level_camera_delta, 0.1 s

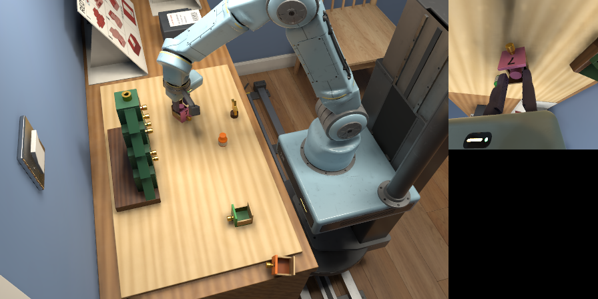R -132 815 781, -9 99 10, -71 1 -71, 26. Camera 1678, 0 79 61, 100 0 0

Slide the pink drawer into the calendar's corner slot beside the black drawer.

R502490497503500504500
